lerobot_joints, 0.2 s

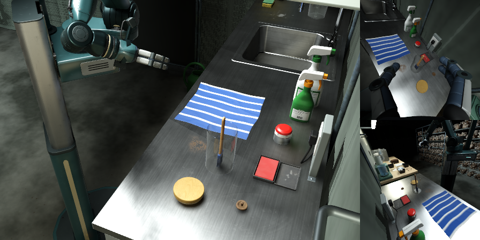R joints 28 95 23 109 49 92 -73, 212 -338 419, 89 -3 -46, 15 -93 34, 75, tips 0 -46 122, 10 43 123, -10 43 123. Torso joints 941. Camera -55 -1186 918, 29 73 -62, 93 -37 0
{"j1.pos": 28.0, "j2.pos": 95.1, "j3.pos": 23.3, "j4.pos": 108.7, "j5.pos": 49.5, "j6.pos": 91.5, "j7.pos": -73.3, "grip.pos": 71, "thumb_x.pos": 0.0, "thumb_y.pos": -46.5, "thumb_z.pos": 122.1, "index_x.pos": 9.7, "index_y.pos": 42.8, "index_z.pos": 122.9, "middle_x.pos": -9.7, "middle_y.pos": 42.8, "middle_z.pos": 123.0, "t1.pos": 941.0}

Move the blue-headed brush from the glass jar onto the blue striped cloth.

{"j1.pos": 23.8, "j2.pos": 88.5, "j3.pos": 24.5, "j4.pos": 103.8, "j5.pos": 43.6, "j6.pos": 87.4, "j7.pos": -79.2, "grip.pos": 59, "thumb_x.pos": 0.0, "thumb_y.pos": -40.5, "thumb_z.pos": 122.1, "index_x.pos": 9.7, "index_y.pos": 37.8, "index_z.pos": 123.0, "middle_x.pos": -9.7, "middle_y.pos": 37.8, "middle_z.pos": 123.0, "t1.pos": 941.0}
